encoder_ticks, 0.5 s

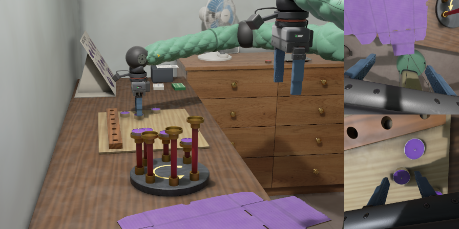R joints 88 61 -95 87 -90 83 -158, 832 -515 40, 0 0 -100, 7 -100 0, 56. L joints 109 67 -82 132 113 -103 68, 518 291 325, 0 0 -100, 0 -100 0, 110. Torso joints 575. Base. Camera 843 1270 548, -8 -96 -28, -100 8 0
3054,2745,965,3041,1020,2993,249,56,3286,2814,1115,3555,3329,873,2826,110,575,0,0,2048

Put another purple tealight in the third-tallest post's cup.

3046,2744,964,3039,1016,2984,249,56,3286,2815,1115,3556,3329,873,2826,110,575,0,0,2048
